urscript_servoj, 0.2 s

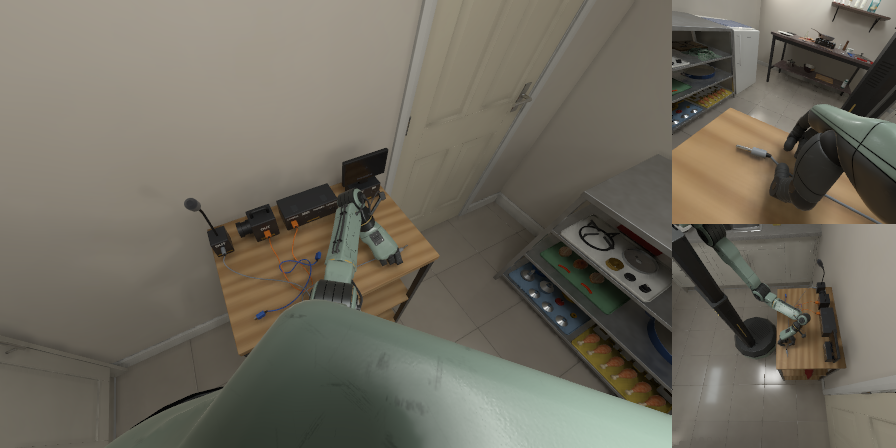R joints 80 35 55 -38 -108 143, 30 -588 881, -23 -26 -94, -74 67 -1, 12, tips 22 34 129, 24 78 130, 8 52 89, -14 48 80. Torso joints 722. Base. Head -71 53. Camera 54 -70 1694, 20 -57 -80, -95 -32 0
servoj([1.3957, 0.6150, 0.9604, -0.6608, -1.8825, 2.4972])
rq_move(229)
set_thumb([0.022, 0.034, 0.129])
set_index([0.024, 0.078, 0.130])
set_middle([0.008, 0.052, 0.089])
set_ring([-0.014, 0.048, 0.080])
set_torso([0.722])
set_base([0.000, 0.000, 0.0000])
set_head([-1.2398, 0.9247])

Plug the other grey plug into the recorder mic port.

servoj([1.3982, 0.6117, 0.9604, -0.6602, -1.8813, 2.4968])
set_thumb([0.022, 0.035, 0.129])
set_index([0.023, 0.078, 0.131])
set_middle([0.007, 0.052, 0.089])
set_base([0.000, 0.000, 0.0001])
